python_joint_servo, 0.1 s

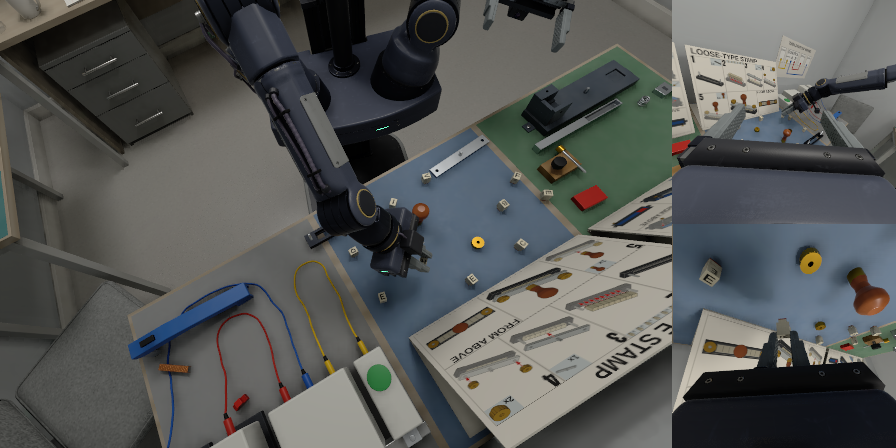R joints -29 48 -20 84 41 38 102, 579 39 86, 25 55 -80, -89 45 4, 17. L joints 66 -28 -7 142 72 90 60, 288 268 292, 88 -48 -7, -45 -86 23, 110. Torso joints 440. Camera 734 -87 705, -40 -3 -92, 18 98 -12
right.servo_j([-0.506, 0.842, -0.348, 1.465, 0.715, 0.658, 1.787])
right.gripper.move(0.017)
left.servo_j([1.146, -0.490, -0.117, 2.485, 1.256, 1.570, 1.053])
left.gripper.move(0.110)
torso.move(0.440)

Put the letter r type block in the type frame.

right.servo_j([-0.441, 0.750, -0.321, 1.538, 0.618, 0.861, 1.621])
right.gripper.move(0.010)
left.servo_j([1.146, -0.491, -0.117, 2.485, 1.256, 1.569, 1.053])
